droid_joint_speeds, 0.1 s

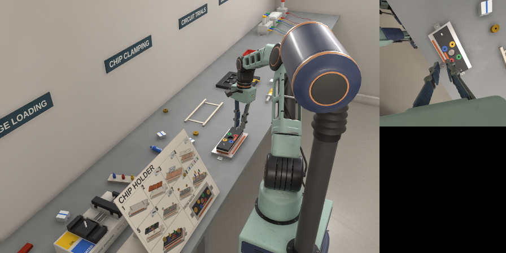R joints 74 42 26 83 -14 63 -122, 341 -451 127, 2 10 -99, 97 -26 -1, 20. Torso joints 389. Base. Camera -142 840 1011, 42 -73 -55, -88 -48 -4

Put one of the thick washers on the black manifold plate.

[0.02, 0.01, 0.00, -0.01, 0.01, 0.00, -0.02, 0.88, 0.000, 0.053, 0.156, 0.00]
